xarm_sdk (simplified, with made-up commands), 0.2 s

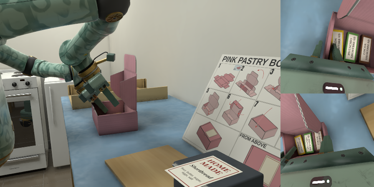R 467 -86 117, 57 -8 -82, -23 -97 -6, 0. L 513 134 41, 58 -15 -80, -24 -97 1, 32. Base. Camera 122 -868 317, 49 85 -20, 86 -50 -4
right.set_servo_cartesian([466.9, -86.2, 117.1, -175.8, -34.6, -15.9])
right.set_gripper_position(0)
left.set_servo_cartesian([513.0, 133.7, 41.1, 179.6, -36.7, -13.9])
left.set_gripper_position(247)
base.move(0.0, 0.0, 0.0)

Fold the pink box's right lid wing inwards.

right.set_servo_cartesian([459.1, -118.0, 109.4, -173.0, -26.2, -16.8])
right.set_gripper_position(309)
left.set_servo_cartesian([510.4, 134.7, 64.6, 179.6, -36.7, -13.8])
base.move(-0.1, 0.0, 0.0)
